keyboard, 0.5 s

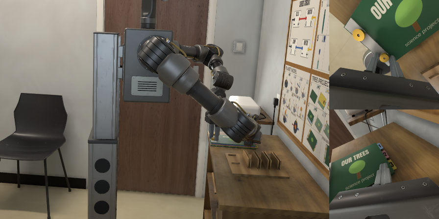R 446 512 1750, 34 51 79, 92 0 -39, 0. L 269 509 1787, 0 100 0, 48 0 -87, 32. Base. Camera 544, 1 21 98, 100 -5 0

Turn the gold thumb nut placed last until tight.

L> a1 q41 x18
